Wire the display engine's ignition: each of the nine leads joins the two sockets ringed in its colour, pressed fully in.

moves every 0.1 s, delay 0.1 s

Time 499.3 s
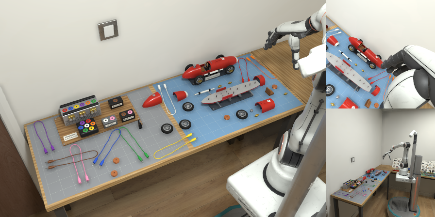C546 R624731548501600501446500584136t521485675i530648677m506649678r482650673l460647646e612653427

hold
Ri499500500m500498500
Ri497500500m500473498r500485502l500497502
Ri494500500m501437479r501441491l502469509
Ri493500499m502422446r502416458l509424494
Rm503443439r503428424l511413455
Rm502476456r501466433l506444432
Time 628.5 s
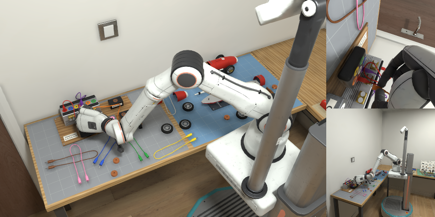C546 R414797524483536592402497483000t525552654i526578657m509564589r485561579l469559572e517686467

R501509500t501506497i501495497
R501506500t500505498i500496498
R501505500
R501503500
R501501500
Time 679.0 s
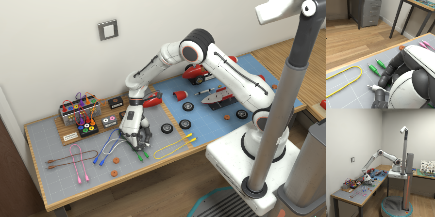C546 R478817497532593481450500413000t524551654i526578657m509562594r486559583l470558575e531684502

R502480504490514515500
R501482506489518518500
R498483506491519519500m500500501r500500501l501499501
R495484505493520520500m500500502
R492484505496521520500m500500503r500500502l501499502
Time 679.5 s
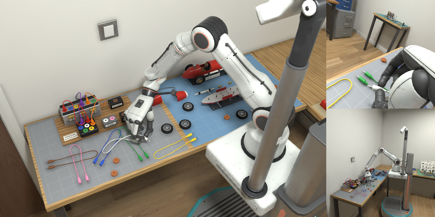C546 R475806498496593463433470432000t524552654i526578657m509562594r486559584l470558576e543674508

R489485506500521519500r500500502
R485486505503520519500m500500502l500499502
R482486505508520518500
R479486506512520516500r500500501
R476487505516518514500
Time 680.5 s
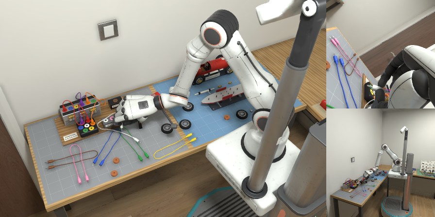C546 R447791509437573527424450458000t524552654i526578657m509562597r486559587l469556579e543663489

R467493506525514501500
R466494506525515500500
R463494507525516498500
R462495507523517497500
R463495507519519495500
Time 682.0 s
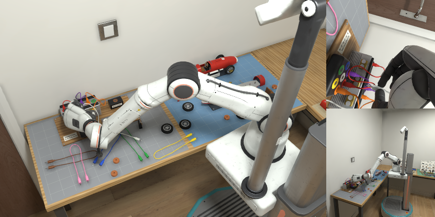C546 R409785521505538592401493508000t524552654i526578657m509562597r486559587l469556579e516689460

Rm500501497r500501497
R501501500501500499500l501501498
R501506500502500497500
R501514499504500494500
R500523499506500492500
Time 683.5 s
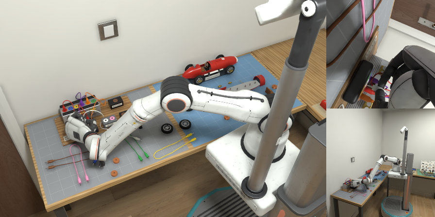C546 R408800521509530595400503508000t524552654i526578657m509562594r485559584l470558576e510703459

hold
hold
R502498500
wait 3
Rm500500501r500500501
Rm500500502l501499502
Rm500500503r500499502
Rm500500503r500499502
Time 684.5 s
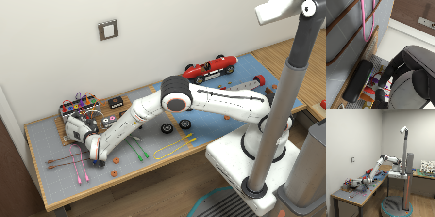C546 R409800521509530595400503508000t524552654i526578657m509562595r486559585l470557577e510702459

Rl500500501
hold
hold
R502500500
R502501500
R502501499
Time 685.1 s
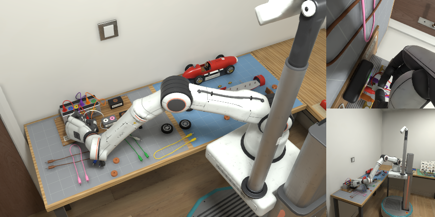C546 R409801521509530595400503508000t524552654i526578657m509562598r486558587l469557579e510703459

R501500499
R502500499
R502500500
R502500500
hold
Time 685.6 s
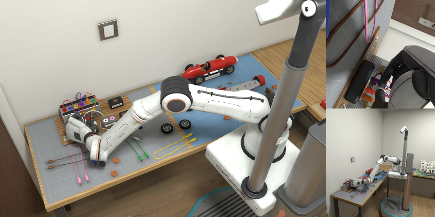C546 R409801521509530595400503508000t524552654i526578657m509562598r486558587l469557579e510703459

Rt501503499i500496498m500500501r500500501l501500501
Rt501504499
hold
R501500500m500500501r500500501
Rm500500502l501500501
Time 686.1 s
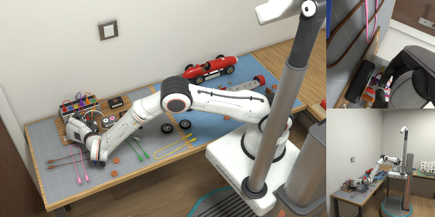C546 R409801521509530595400503508000t524552655i526578657m509562599r486558588l470557580e510703459

Ri501495498r500500501
Ri501495497
Rt502505498i501494497
Rt502506498m500500499
Ri501493497r500500499l500500499
Rt502507497i501492496
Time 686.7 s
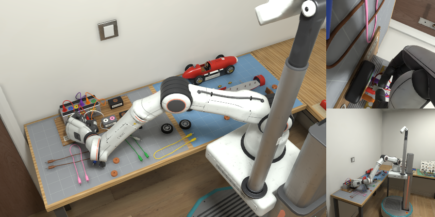C546 R409801521509530595400503508000t524552655i526578657m509562600r486558589l470556580e510703459

hold
Rt502508496i502492495m500500499r500500499
hold
Rt502510496i502491495r500500499l501500499
hold
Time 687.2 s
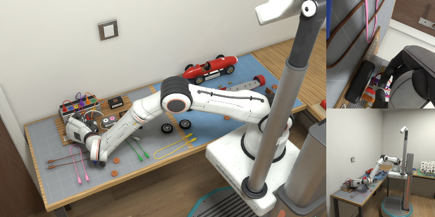C546 R409801521509530595400503508000t524552654i527577657m510562598r486558587l470556579e510703459

Rt502511495i501489494m499501499r500500499l501501499
hold
hold
Rt503512494i503488493m500500498r500501499l500500499
hold
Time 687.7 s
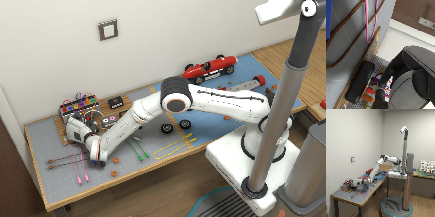C546 R409801521509530595400503508000t524552655i526577657m509563597r486559586l470557578e510703459

Rt503514494i503487493r499501498l500500499
R502500500i502486492m500500499
Rt502515493l501501499
Rt502516492i500485491m500500499r500500499
R501498500i499484491m500500498r500500498l501501499
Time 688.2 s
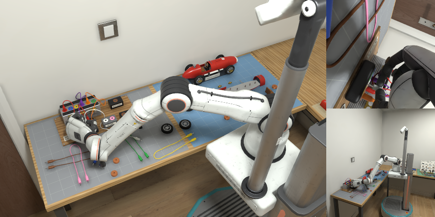C546 R409801521509530595400503508000t523553655i529577657m509563595r485559584l470558577e510703459

R500495500501500500500t503517491i500484490m500501497r500501497l500500498
R500490500t503515493i503486492m500501497r500501497l500501497
R501487500500500500500t502510495i501490494m500501496r500501496l500501497
R501485500t501506497i497494496m500501496l500501497
R501485500t502506497r500502498
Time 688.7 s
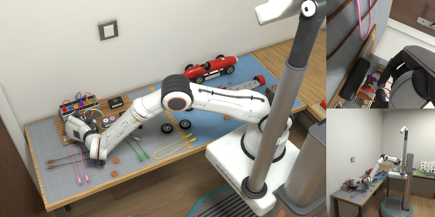C546 R409797521509530595400503508000t523552655i526577657m509564590r486560580l469559573e511700459

R501488500
R501493500
R501497500t501506498i501494497r499500500
hold
hold
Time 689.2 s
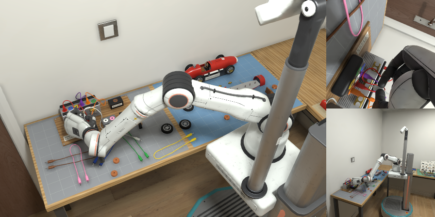C546 R409794521509530595400503508000t523552655i526577657m509564588r485561579l468559572e512698459

hold
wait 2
R502504499499500502500
R502509498499500504500
R502512499
R501513499500500501500
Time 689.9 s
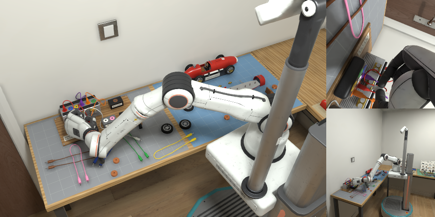C546 R409797521508531595400500508000t523552655i526577657m509564588r485561579l468559572e511700459

R501510500t500506497i501493496m500500501
R501507500
R501504500
R502504500
hold
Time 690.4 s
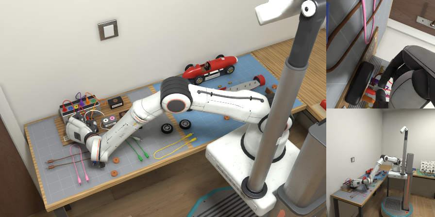C546 R409802521508531595400500508000t522552655i526578657m509564589r485561579l468559572e510704459

hold
hold
Rt501509496i502490495m500499501r500500501l501500501
Rt501512494i503487492
hold
Rm500501500r500500499
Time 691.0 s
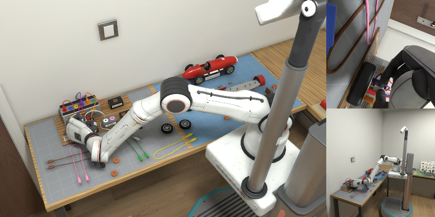C546 R409802521508531595400500508000t522553655i527578658m509563590r485561580l469559573e510704459

Rt504515493i502485491
Rt504517491i502483489
Rt504519490i503481488m500500499
R501500499t503514493i502485492m500500498r500501498l500501499
R503502499t503515492i501483490m500500499r500501499
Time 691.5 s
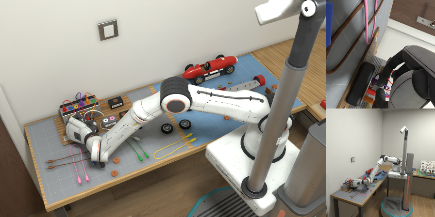C546 R409802521508531595400500508000t523553655i527578658m509564589r486561579l469559572e510704459

R502501499t504518490i503481488r500500499
R501501500t505521489i505479487
R501502501t505523487i505477485l501499501
Rt505525485i505475483
hold
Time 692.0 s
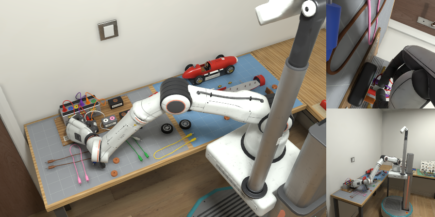C546 R409803521508531595400500508000t523553655i527577658m509564588r486561579l468559572e510704459

R502501500i505475483
Rt505525485
hold
R502502500
hold
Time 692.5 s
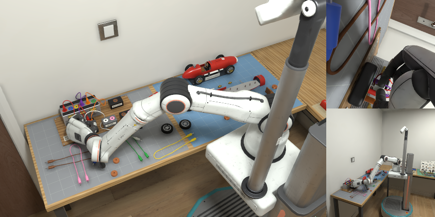C546 R409803521508531595400500508000t523553655i527577658m509564588r486561579l468559572e510704459

hold
hold
hold
R502501500500500501500
R502502499500500503500
R502505499
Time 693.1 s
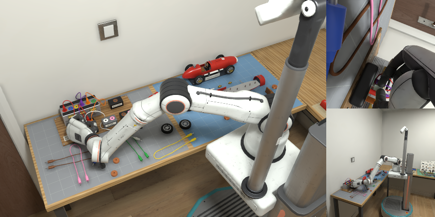C546 R409804521507531595400499508000t523553655i527577658m509564588r486561579l468559572e509705459

R502508499500500502500
R502510499500500502500
R503511499500500502500
R504512499
R504513500
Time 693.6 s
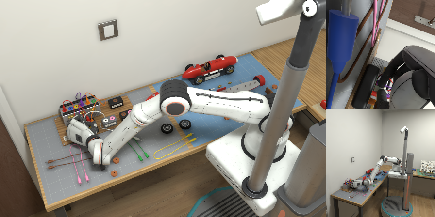C546 R409806521506531595401494508000t521554655i526578658m509564588r486561579l468559572e509707459

R503511500
R503512500499500500500
hold
hold
hold
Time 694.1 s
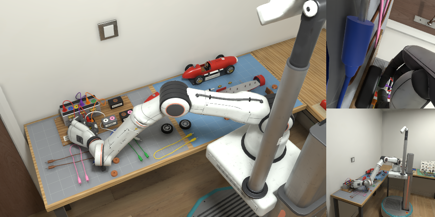C546 R409806521505531595401493508000t519554654i526578658m509564588r486561579l468559572e509708459

R502505500t509522488i505477485m500499502r500500501l500500501
R502500500t507510494i502490492m500498507r500500504l500500504
R502499500t506496499i500505497m500498509r500499508l501497509
R501499500t505491500i499511499m500499513r500497507l502497510
R501499499t504490501i499512499m500500510r500498505
Rt501493501i499508501m500500507r500499503l501499504
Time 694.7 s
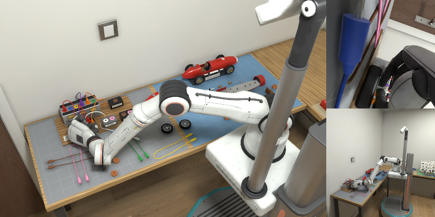C546 R409806521506532595401494508007t525547654i525587656m509562602r486559588l469556582e509707459

R501497500t500498500i499502500r500500503
Rr500500503
R501498500i500499500r500500503
Ri500499500r500499502
Rr500499502
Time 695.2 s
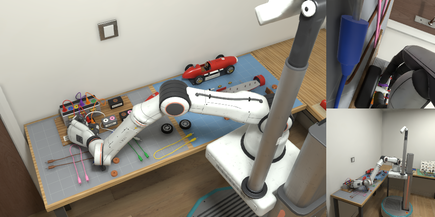C546 R409806521506532595401494508010t525544654i525589656m509562605r486558592l470555584e509707459

hold
R501497499r500499501
R501490497
R501482493
R501479480501497502500
R501479471502493505500
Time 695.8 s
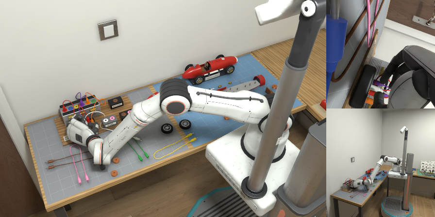C546 R409801518505531595401493507010t525544654i525589656m509562605r486557593l470555584e510701457

R506482477502485508500
R512486490500479511500
R517490497495476512500
R518491499490476512500
R519493500486478510500
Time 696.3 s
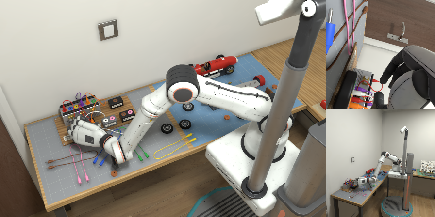C546 R411793509467532589407475474010t525544654i525589656m509562605r486557593l470555584e517685463

R520494500483480508500
R520495501480481507500
R520496502478482506500
R520497503477482504500
R519499504477482503500
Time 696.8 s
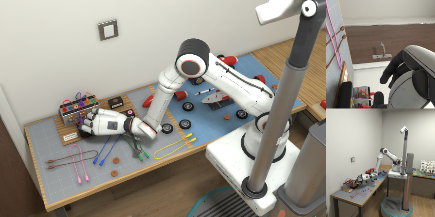C546 R421791507431552551427448455010t525544654i525589656m509562605r486557593l470555584e526676481

R519499504476482501500
R519500504476482499500
R519500505477481498500
R518501505479480496500
R517501505482478493500
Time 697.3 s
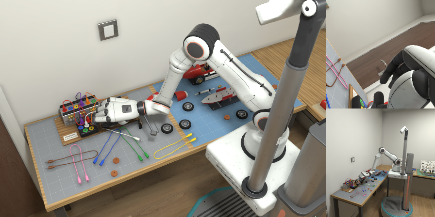C546 R429792506423564506440432458010t525544654i525589656m509562605r486557593l470555584e534678500

R517502504485477490500
R516502504489476488500
R514502503493476486500
R513502503497477483500
R511501502502478481500
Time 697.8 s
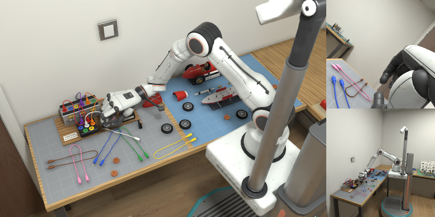C546 R438794505447576462445435447010t525544654i525589656m509562605r486557593l470555584e535686511

R510501500506480481500
R509501498509482480500
R508502497512484479500
R507501497514485479500
R507502496515488480500
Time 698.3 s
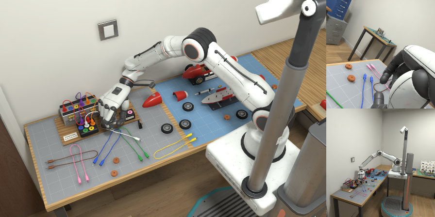C546 R445797505494593464449467421010t525544654i525589656m509562605r486557593l470555584e529690506

R509505495515490480500
R517511495512493482500
R524517497507497485500
R523521498502500490500
R516521498499501494500
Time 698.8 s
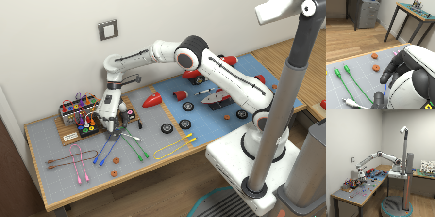C546 R457805505531594485455500411010t525544654i525589656m509562605r486557593l470555584e524694501

R509512499
hold
hold
hold
R505501501500502501500
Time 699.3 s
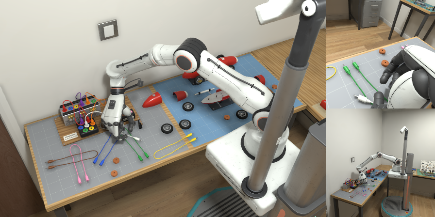C546 R459808504533593483454500411010t525544654i525589656m509562605r486557593l470555584e524696502

R509502501501506501500
R511501502502510502500
R511501502502513503500
R511502502503515504500
R510503501503515504500
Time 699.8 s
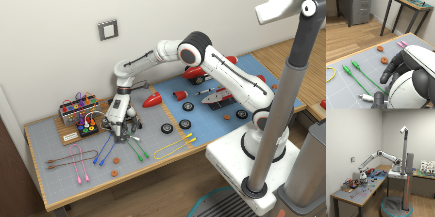C546 R463810505527594481440501420010t525544654i525589656m509562605r486557593l470555584e530685503

R509504501503515504500
R508507501503514503500
R507510501502510502500
R506512501501505502500
R504510500501502501500
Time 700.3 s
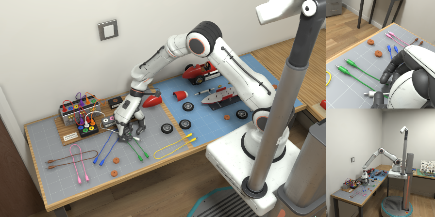C546 R466815506517596479422500437010t525544654i525589656m509562605r486557593l470555584e535679503

R503507500
R503502501
R504500504
R505499505
R505499504
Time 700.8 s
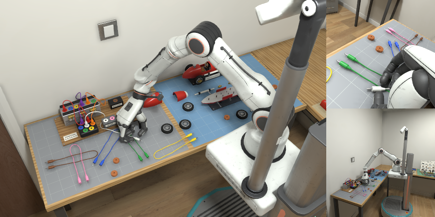C546 R467818507516597480422500438010t525544654i525589656m509562605r486557593l470555584e535680504

R504499503
R503499502
R502499499
R500499497
hold
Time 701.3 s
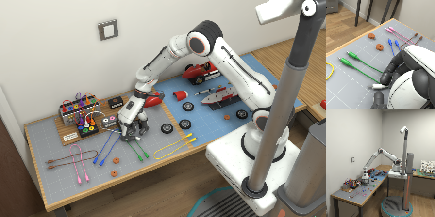C546 R468818508516597480422500438010t525544654i525589656m509562605r486557593l470555584e535680504

hold
hold
R502499500498499499500
R502499501496499497500
R502500502
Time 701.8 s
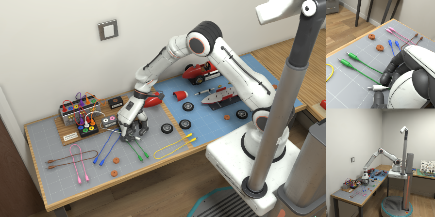C546 R468818508518596478422500437010t525544654i525589656m509562605r486557593l470555584e535681505

hold
hold
hold
R501501500
R501504500
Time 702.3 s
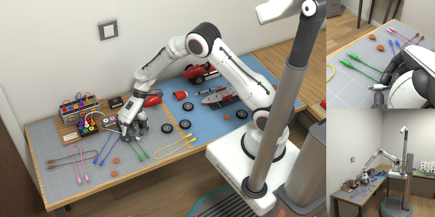C546 R469818508519595477422500437010t525544654i525589656m509562605r486557593l470555584e534682506

hold
hold
hold
hold
Rt500502501i500501501
Rt500504500
